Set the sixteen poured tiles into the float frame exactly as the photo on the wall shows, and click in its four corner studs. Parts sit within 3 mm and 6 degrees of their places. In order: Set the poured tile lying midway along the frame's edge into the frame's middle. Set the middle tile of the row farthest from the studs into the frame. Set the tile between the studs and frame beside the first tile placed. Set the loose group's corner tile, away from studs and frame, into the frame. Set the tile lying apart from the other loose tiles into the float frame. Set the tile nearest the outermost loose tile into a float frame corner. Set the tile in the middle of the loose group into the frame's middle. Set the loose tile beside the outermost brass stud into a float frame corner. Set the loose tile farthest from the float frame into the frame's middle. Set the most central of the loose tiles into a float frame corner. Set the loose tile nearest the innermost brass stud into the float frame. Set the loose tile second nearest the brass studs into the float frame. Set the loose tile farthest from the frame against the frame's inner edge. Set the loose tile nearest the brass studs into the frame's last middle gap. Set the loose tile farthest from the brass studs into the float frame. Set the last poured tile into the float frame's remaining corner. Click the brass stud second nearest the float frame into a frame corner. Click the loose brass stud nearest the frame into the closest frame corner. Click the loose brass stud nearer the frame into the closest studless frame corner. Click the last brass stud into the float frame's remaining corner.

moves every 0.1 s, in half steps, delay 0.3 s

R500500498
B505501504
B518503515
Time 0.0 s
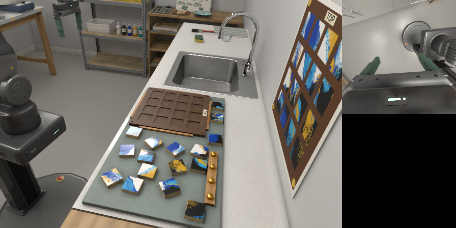C535 R392590524500600500466500406110e346515445

B533505529
B545507539
B549508542
B546508540
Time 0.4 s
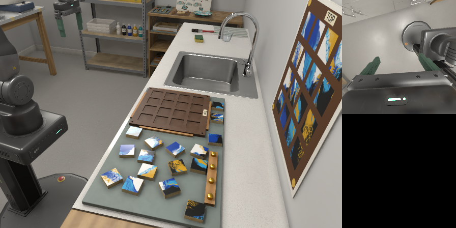C535 R397590525500600500472500404110e354515444

B536506532
B521504519
hold
hold
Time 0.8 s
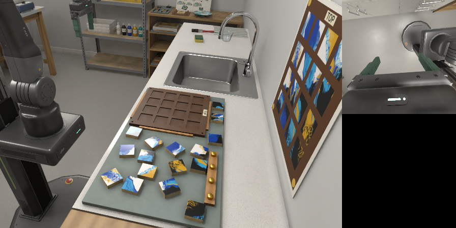C535 R408590529500600500482500402110e375515443

R496498498
hold
hold
hold
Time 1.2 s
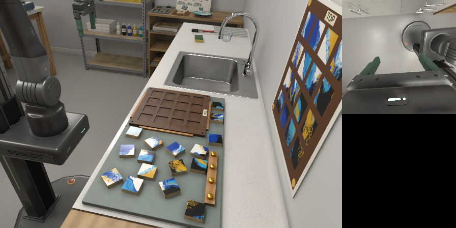C535 R408590529500600500483500401110e377515444

hold
R512500502
R528502506
R556506513
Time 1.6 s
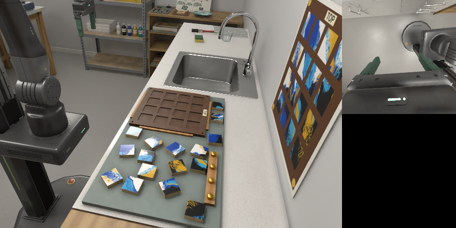C535 R408590529500600500483500401110e377515444

R580506515
R594508513
R600508507
R602508501
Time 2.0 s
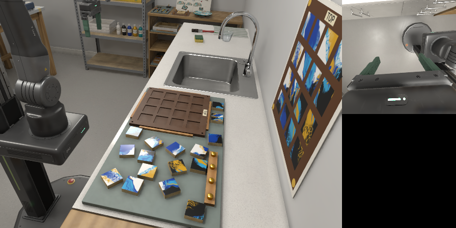C535 R420591532500600500483500401110e378514451

R604508495
R608508487
R608506479
R608506471
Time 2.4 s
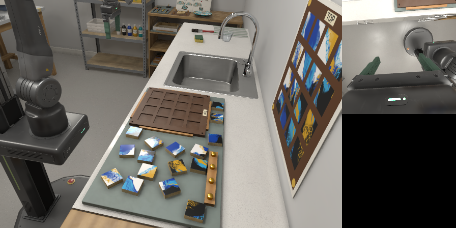C535 R442593533500600500483500401110e384515463

R608508465
R611508457
R609506449
R607506441
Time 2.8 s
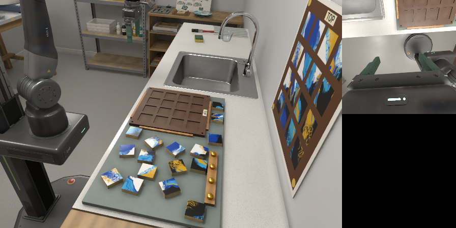C535 R466594528500600500483500401110e395517471

R605508437
R593506437
R577504441
R553502457
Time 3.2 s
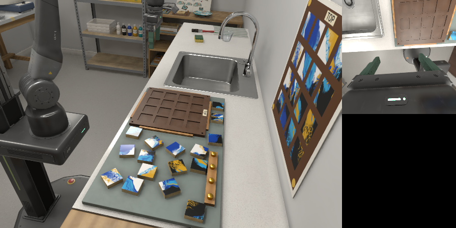C535 R491596515500600500483500401110e409521475

R530502472
R512500486
R500498494500500500500
hold
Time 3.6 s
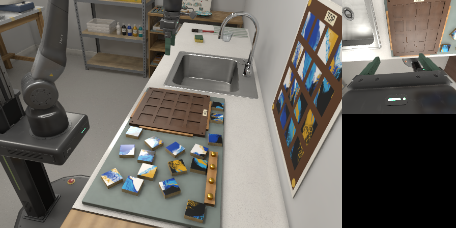C535 R504597506500600500483500401110e418524475

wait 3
R496498498
R494498498
hold
hold
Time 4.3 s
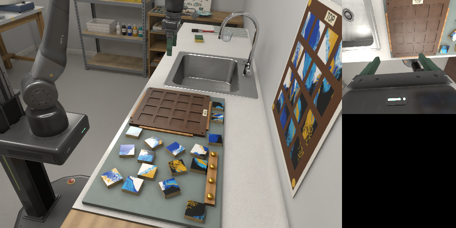C535 R504597505500600500483500401110e418524475

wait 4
R508498490
R522498478500500500460
R542498461500500500460
R561498447500500500460
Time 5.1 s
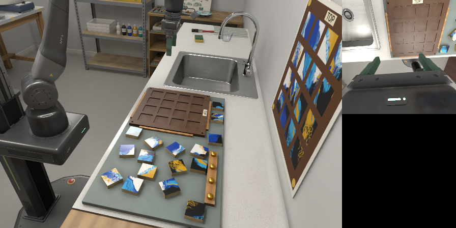C535 R504597505500600500483500401110e418524475

R571498439
R573498437
R573498437500500498470
R573502437
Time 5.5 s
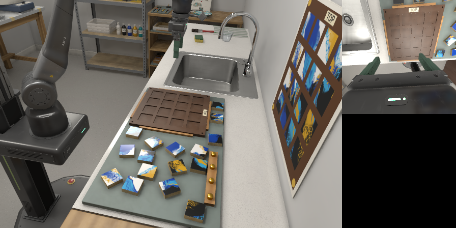C535 R515597496499600500483500401104e428529473

R573520437
R573546437
R573586437
R573620439
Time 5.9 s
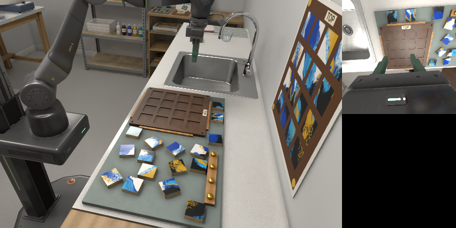C535 R532598482500600500483500401063e442537471

R565646445
R555654453500502498500
R536638466
R520610480
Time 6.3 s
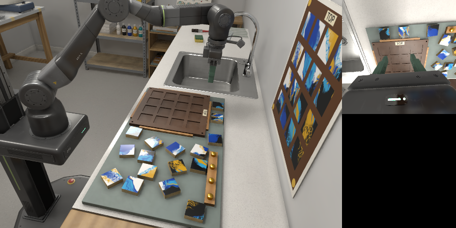C535 R549620469499600500483500401063e459552467

R506562492
R500518498
hold
hold
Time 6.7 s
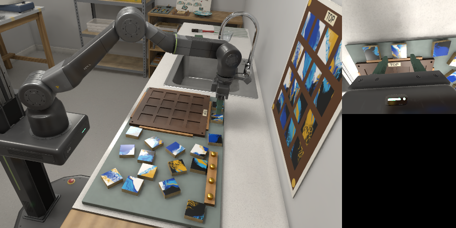C535 R556648462499600500482500402063e468563465

hold
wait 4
R496516500
R496534500
R496534500
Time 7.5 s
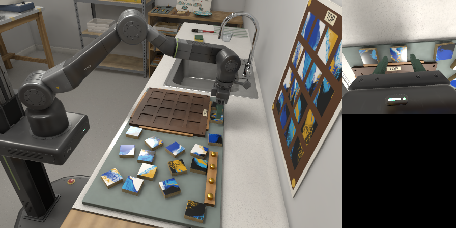C535 R557648463500600500482500402063e468563466

R498524498500500500477
R498512498
hold
hold
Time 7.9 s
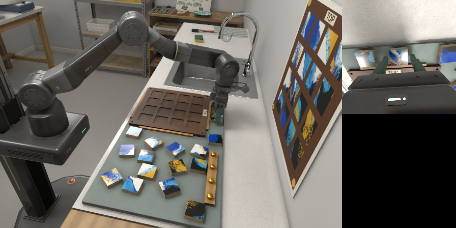C535 R556655463500600500482500402063e469565466

R498494500
R498486500
R494474500
R482462506
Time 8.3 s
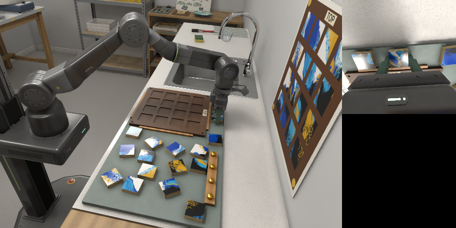C535 R556656463500600500482500402051e469565466

R464454516
R432458531
R403466543
R389478551
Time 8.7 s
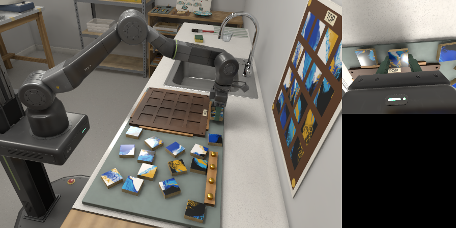C535 R554650464500600500482500402051e465559466

R385488553500502502500
R385498553
R387504551
R395510545500502500500
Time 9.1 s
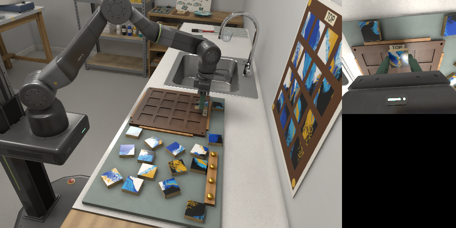C535 R533644474501600500482500402051e448541471

R412514539
R438514527
R462512516
R482506506
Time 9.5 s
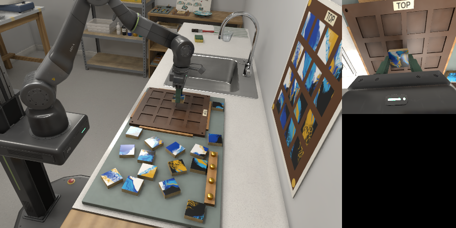C535 R509645485500600500481500402051e434532474

R494502500
hold
hold
hold
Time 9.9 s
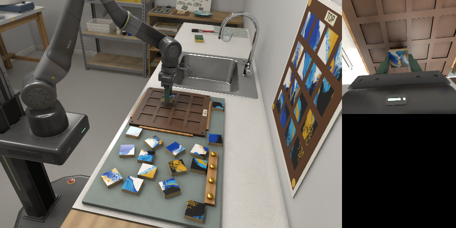C535 R502648488500600500481500402051e431531475

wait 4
R498512500
R498526500
R498522498
R498510498
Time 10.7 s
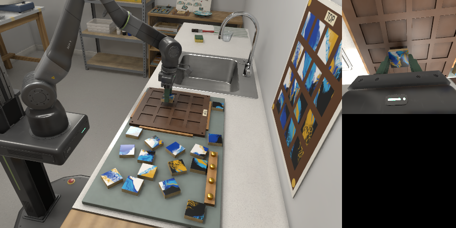C535 R503648488500600500481500402051e432531475

R498506498
R498504498
R498504498
R496504498
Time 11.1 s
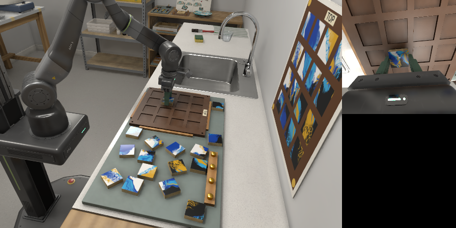C535 R503653488500600500481500402051e434533476

hold
hold
hold
R498500500500500500510
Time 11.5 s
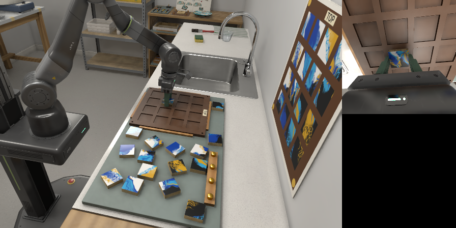C535 R503654488500600500481500402051e434533476

R498500500500500500506
hold
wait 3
R498490498
R498478498
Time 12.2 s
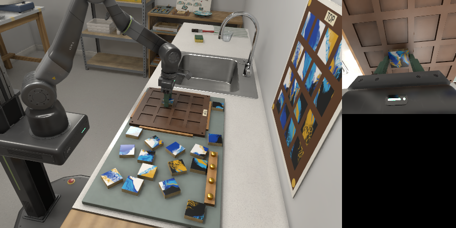C535 R502654488500600500481500402056e435533477

R494468490
R488462476500498500500
R477464448500494500506
R461472416500492500500
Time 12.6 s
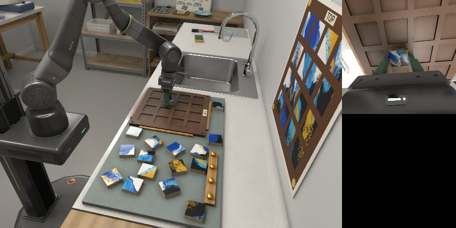C535 R502651488500600500481500402057e432532475

R451480393500490500500
R447488385500488500500
R447496385500488500500
R447498385500488500500
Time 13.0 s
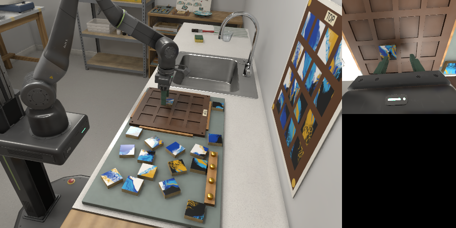C535 R495644471500600500486500401063e424525466

R447498383500488500500
R447500383498490500500
R447502383498490500500
R449504385498488500500
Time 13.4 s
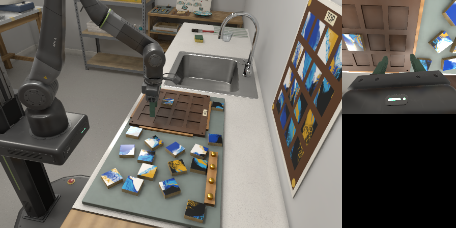C535 R485643448500600501495501400063e417521455

R451508391498488500500
R457514401498490502500
R467518424498492502500
R479518452
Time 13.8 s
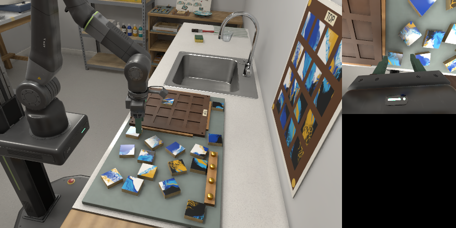C535 R474644423501600501503501400063e413520446

R488512474500498500500
R494506490
hold
R500498502498500500500
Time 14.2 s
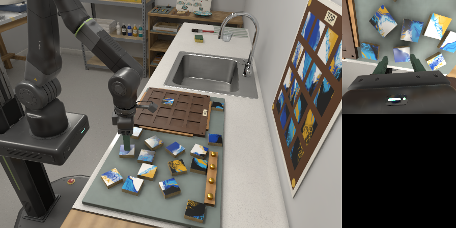C535 R468648408500600501508501400063e415521441

R500498502
hold
hold
hold
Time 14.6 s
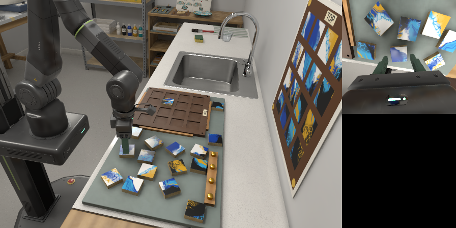C535 R468648408500600500508500400063e415521441

R500500502
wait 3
R500518500
R500534500
R500534500
R498522500500500500477
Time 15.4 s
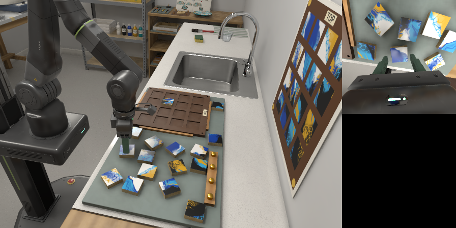C535 R468649408500600500508500400063e416522441

R496512500
hold
hold
R498496502
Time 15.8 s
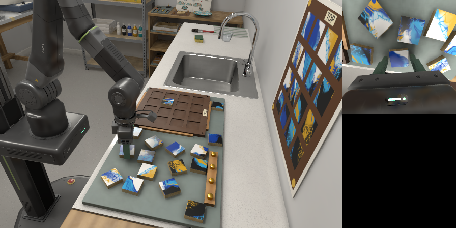C535 R468655408500600500508500400062e421524439

R500488502
R502476502
R510462512500502500500
R524454528500504500500
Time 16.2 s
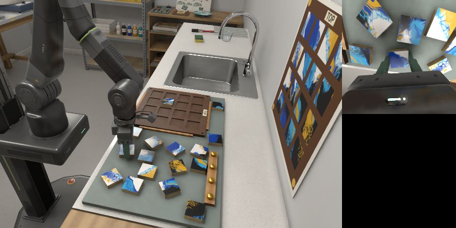C535 R468655408500600500508500400051e420523439

R547460555500506500500
R569470577500508500500
R581482587500508500500
R583490591500510500500
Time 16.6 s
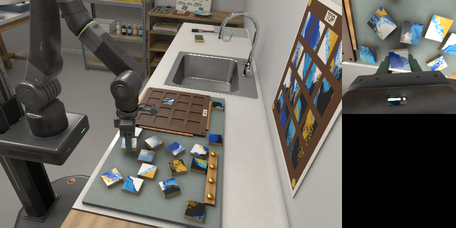C535 R472647412500600500506500400051e416521444

R583494591502510498500
R583498591502510498500
R583500591500510498500
R583500591500510500500
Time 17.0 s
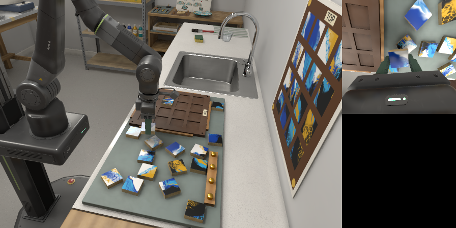C535 R490643432499600499499499400051e424524452

R583500591502510500500
R583500591502510498500
R581502591500508498500
R581504589500508498500
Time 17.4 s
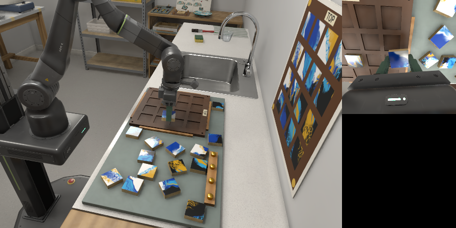C535 R509643452499600499491499400051e436531460

R573510581502508498500
R561516567502508500500
R543516547500506500500
R526512526
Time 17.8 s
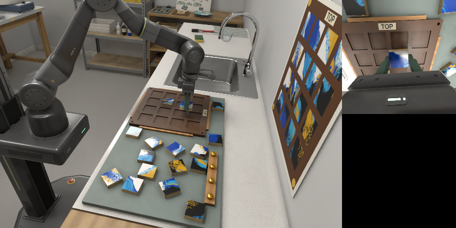C535 R527644472500600499484499401051e448541470

R510506510502502498500
hold
hold
hold
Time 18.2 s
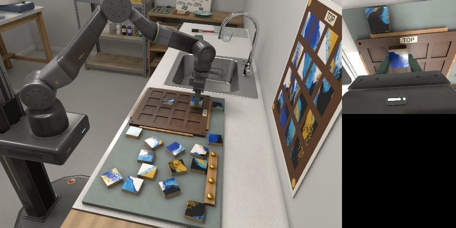C535 R536648482499600500481500402051e453548474

hold
hold
R496498498
R496496496
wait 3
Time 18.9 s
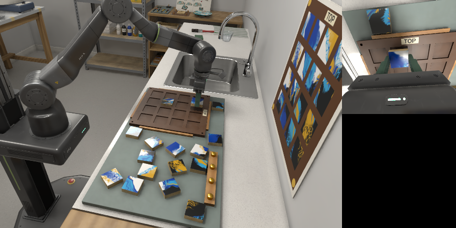C535 R536648482500600500480500402051e453547474

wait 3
R498514498
R500526498
R500522498
R498510498
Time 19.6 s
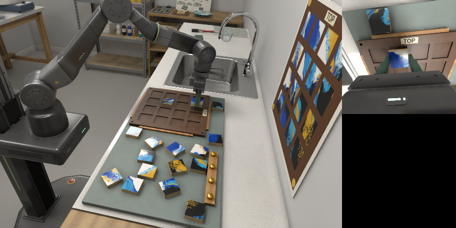C535 R536649481500600500480500402051e454548474

R498504498
R498502498
R498504500
R498504500
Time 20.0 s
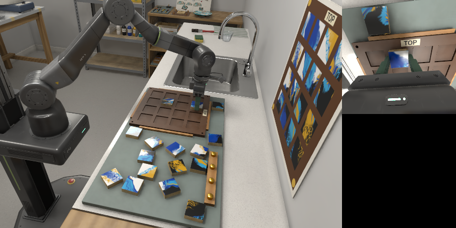C535 R536653481500600500480500402051e455549474

R498502498
hold
hold
R498500498500500500510
